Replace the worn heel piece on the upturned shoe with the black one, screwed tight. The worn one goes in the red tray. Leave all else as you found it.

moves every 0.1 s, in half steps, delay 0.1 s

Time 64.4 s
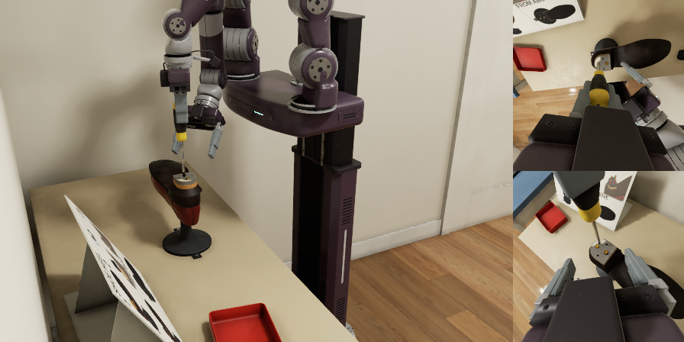C523 R455628583479571433405500531094e470519629 L452602572500600500497500600029e505502586

L502498500498622500500
L500498500498620500500
L502498502500618500500
L502498502500620500500
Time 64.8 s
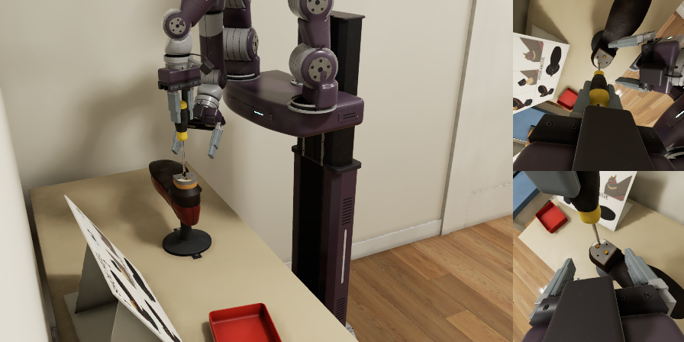C523 R455628583479571433405500531094e470519629 L452602572500600500569500573029e505502586

L502498502500620500500
L502498502500620500500
L502498502500620500500
L502498502498618500500
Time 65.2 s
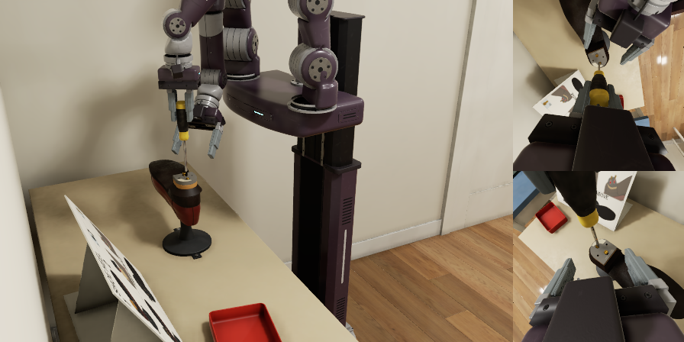C523 R455628583479571433405500531094e470519629 L452602572500600500598500481029e505502586

L500498502498620500500
L500498502500612500500
L502498502500568500500
L502498500500526500500
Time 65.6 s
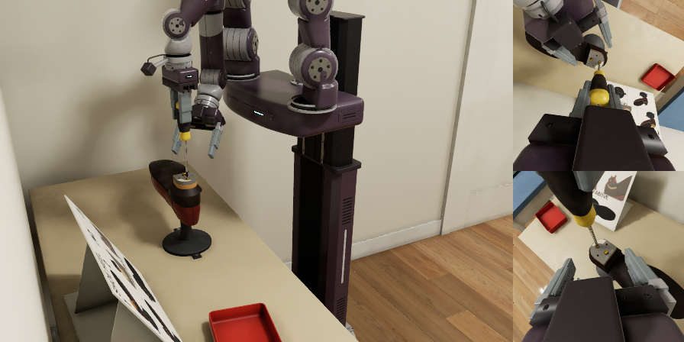C523 R455628583479571433405500531094e470519629 L452602572500600500553500415029e505502586

hold
hold
L502504502
L502510502500492500500
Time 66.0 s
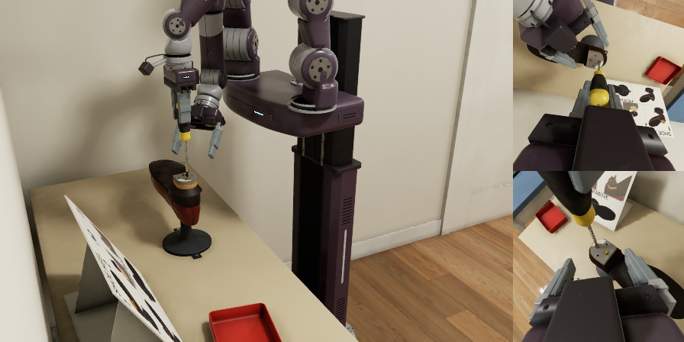C523 R455628583479571433405500531094e470519629 L452602572500600500549500413029e505502586

L502508502500450500500
L504502500500406500500
L506500500500384502500
L506500500500378502500
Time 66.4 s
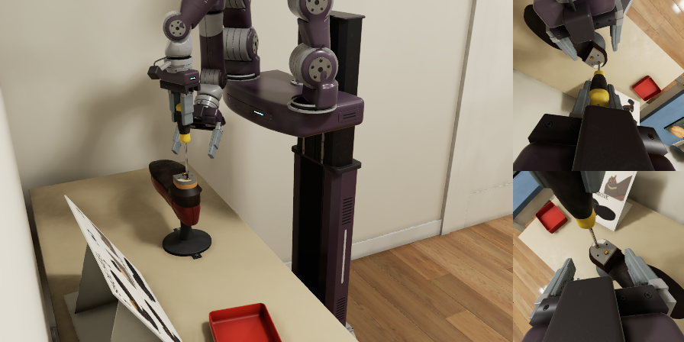C523 R455628583479571433405500531094e470519629 L452603572500600500582500443029e504502586

L504500500502378500500
L504500500502382500500
L504500502500380500500
L504500504500380500500
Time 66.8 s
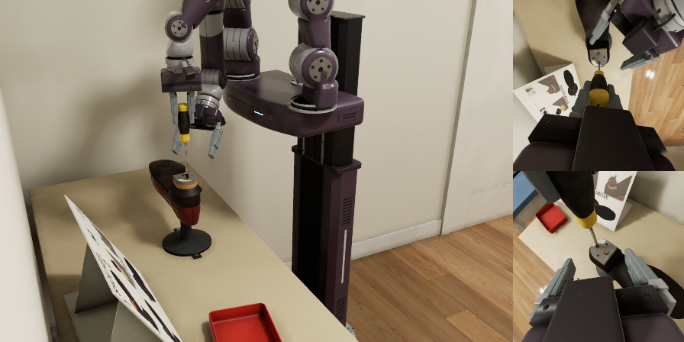C523 R455628583479571433405500531094e470519629 L453603572500600500598500518029e505502586

L504500504500380502500
L504500504500380502500
L502500504502380502500
L502500504502380502500
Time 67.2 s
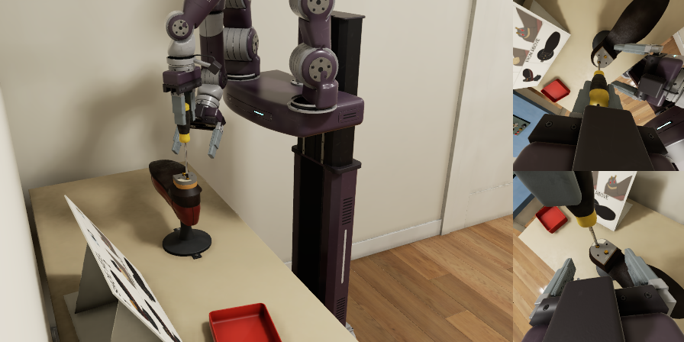C523 R455628583479571433405500531094e470519629 L453603572500600499537501593029e505502586

L500500504500380502500
L500500506500382502500
L500500504500380502500
L498500504500380502500
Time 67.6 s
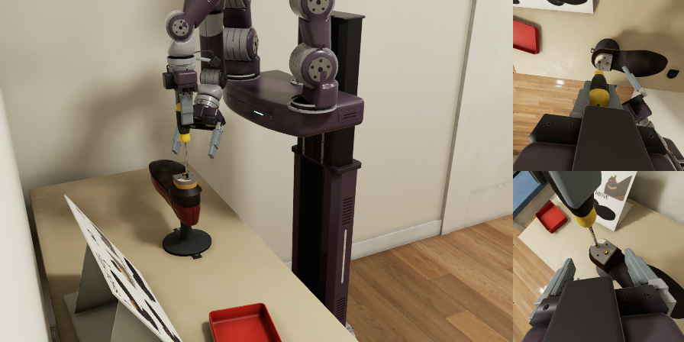C523 R455628583479571433405500531094e470519629 L453603573500600499451501587029e506502586

L498500502500380502500
L498500502500380502500
L498500502500380502500
L498500502500380502500
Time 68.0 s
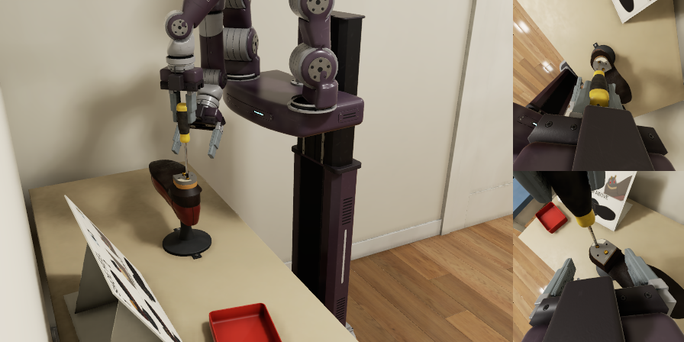C523 R455628583479571433405500531094e470519629 L453603574500600500401500516029e505502586

L498500500500380502500
L498500500500388500500
L500494500500430500500
L502488502498484500500
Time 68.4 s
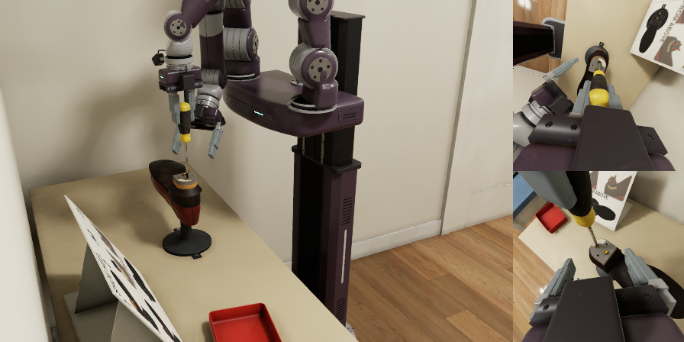C523 R455628583479571433405500531094e470519629 L452603573500600500421500438029e505502586

L500488498498546500500
L498492494500594500500
L498496496500616500500
L500498500500620500500
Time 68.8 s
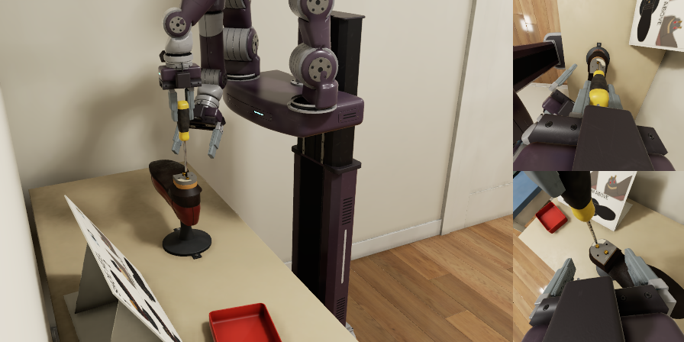C523 R455628583479571433405500531094e470519629 L452601572500600500403500476029e505501586

L502498502500620500500
L502498502500620500500
L502498502500620498500
L502498500498618498500
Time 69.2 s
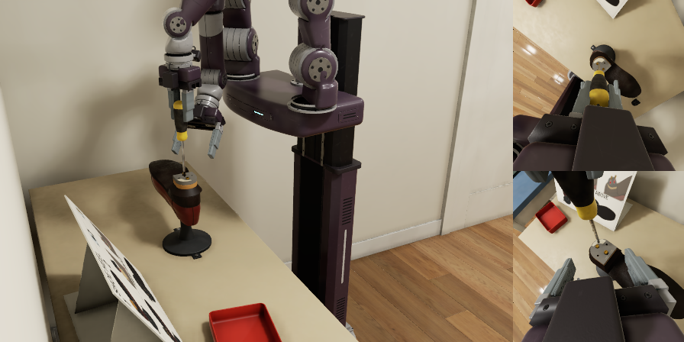C523 R455628583479571433405500531094e470519629 L452601572500600500421499561029e506501586

L500498500498618500500
L502498502500618500500
L502498502500620500500
L502498502500620500500
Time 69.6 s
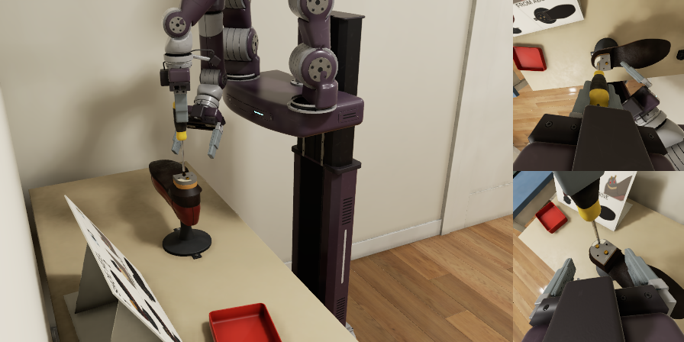C523 R455628583479571433405500531094e470519629 L452601572500600500497500600029e505501586

L502498502498620500500
L502498502498620500500
L502498502500620500500
L500498500500618498500
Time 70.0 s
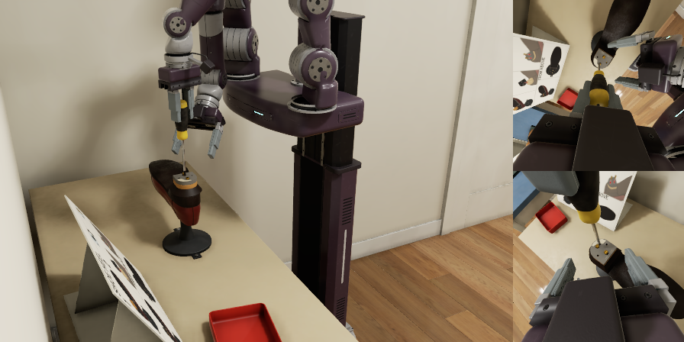C523 R455628583479571433405500531094e470519629 L452601572500600500576500565029e505501586

L500498500498620500500
L502498502500620500500
L502498502500620500500
L502498502500618500500
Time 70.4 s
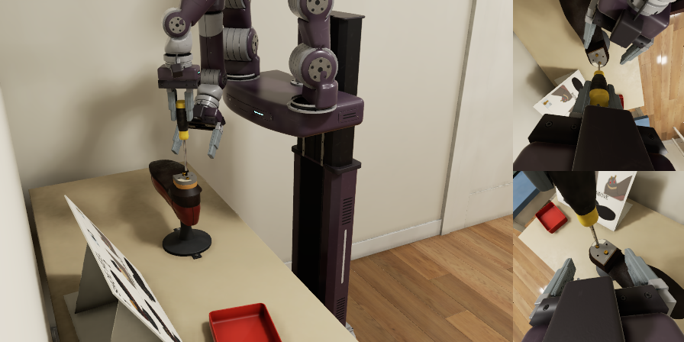C523 R455628583479571433405500531094e470519629 L452601572500600500598500481029e505501586

L502498502500618500500
L502498502500610500500
L502498502500570500500
hold
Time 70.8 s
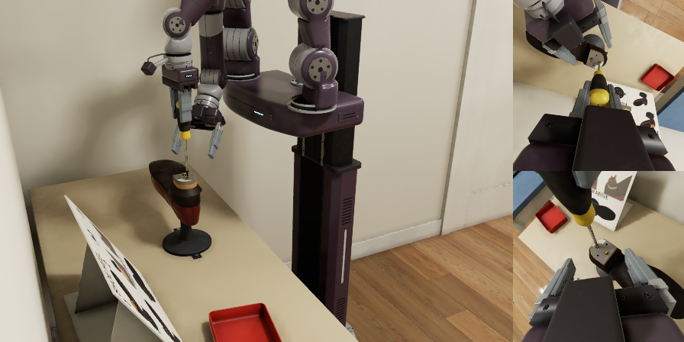C523 R455628583479571433405500531094e470519629 L452602572500600500559500419029e505501586

hold
hold
L500504500
L500512500500492500500
L502508500500452502500
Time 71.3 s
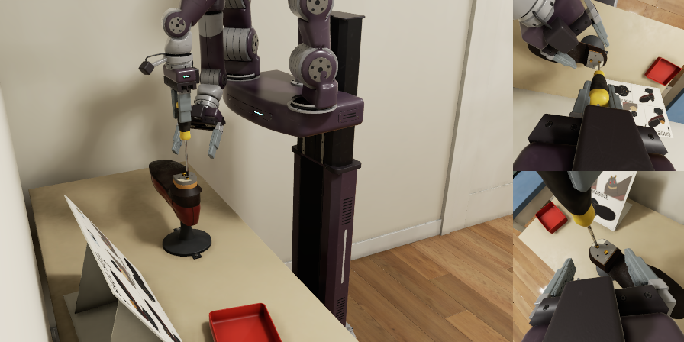C523 R455628583479571433405500531094e470519629 L452602572500600500549500413029e505502586

L504502500500406502500
L504500500500384500500
L504500500500382500500
L504500500500380500500
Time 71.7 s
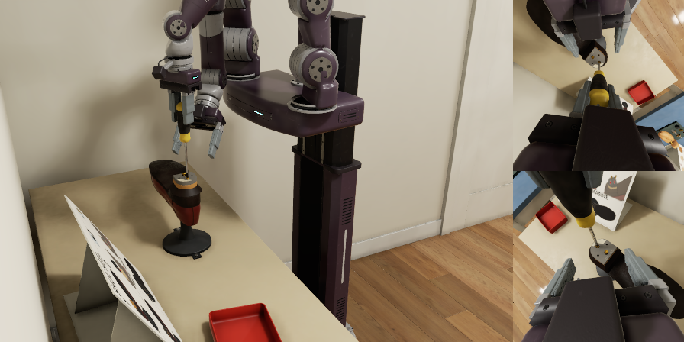C523 R455628583479571433405500531094e470519629 L452603572500600500583500444029e505502586

L504500500500380500500
L504500502500380502500
L504500502500380502500
L504500502500380502500
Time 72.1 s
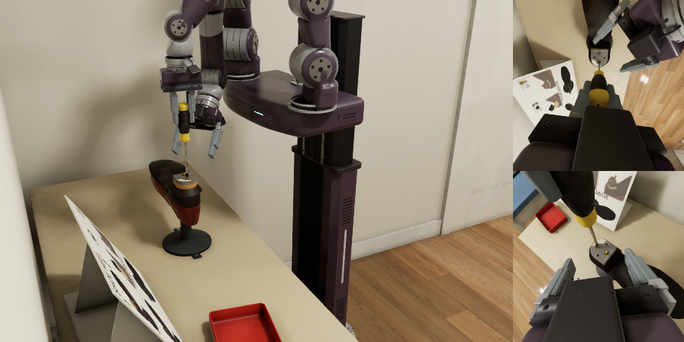C523 R455628583479571433405500531094e470519629 L453603572500600500592500540029e505502586

L502500502500380502500
L502500504500380502500
L502502504500382502500
L500500504500380502500
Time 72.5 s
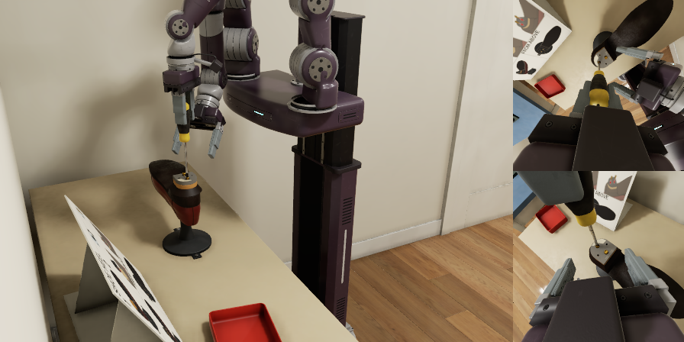C523 R455628583479571433405500531094e470519629 L453603572500600500527500596029e506502586

L500500504500380502500
L498500504500382502500
L498500502500382502500
L498500502500380502500
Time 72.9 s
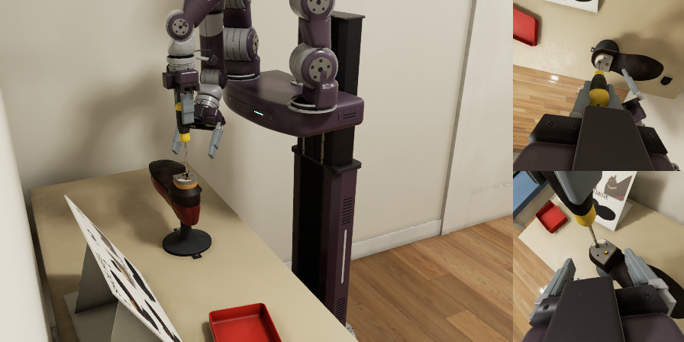C523 R455628583479571433405500531094e470519629 L453603573500600500442500581029e506501586

L498500502500380502500
L498500502498378502500
L498500502498380502500
L498500500500382502500
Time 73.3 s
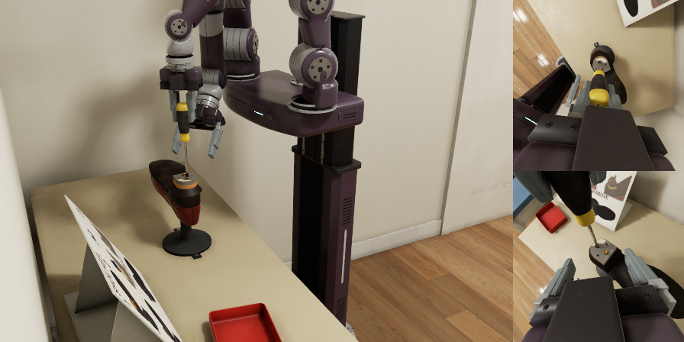C523 R455628583479571433405500531094e470519629 L453603573500600500400500504029e505502586

L498500500500388502500
L500494500500428500500
L500488500498482500500
L500488498498546500500
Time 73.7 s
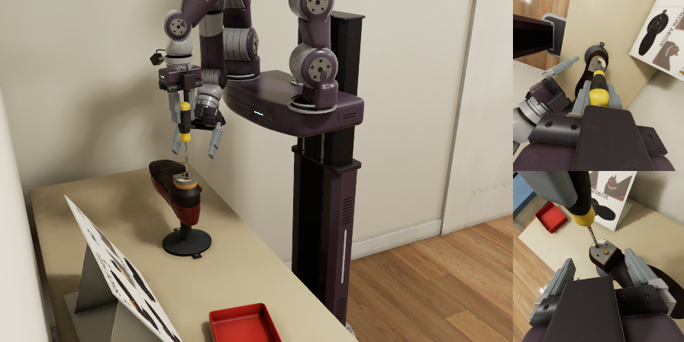C523 R455628583479571433405500531094e470519629 L452602573500600501423500436029e505502586

L498492496500594500500
L498496496500616500500
L500498500500618500500
L502498502500620500500
